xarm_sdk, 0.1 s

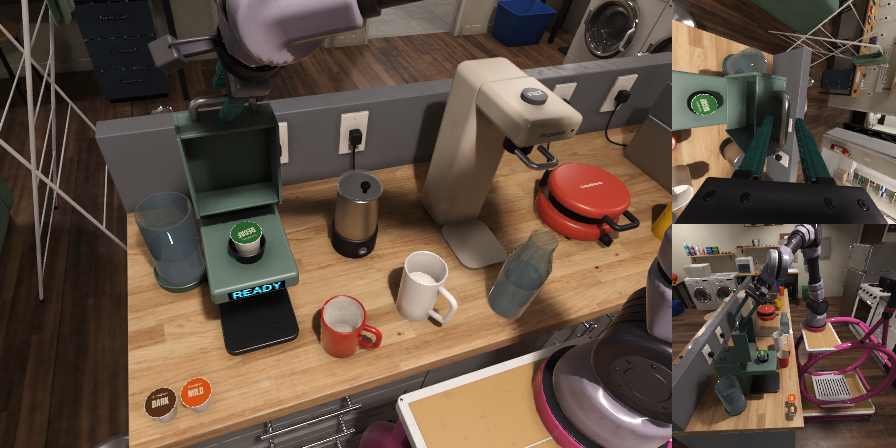R 647 358 1356, 66 17 -73, 74 -1 67, 32. Camera 115 397 1661, 64 -26 -72, -32 -95 5
arm.set_servo_cartesian([647.3, 358.1, 1356.4, 137.5, -7.4, 96.2])
arm.set_gripper_position(344)

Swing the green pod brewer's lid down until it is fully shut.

arm.set_servo_cartesian([651.2, 358.8, 1351.5, 137.4, -7.4, 96.2])
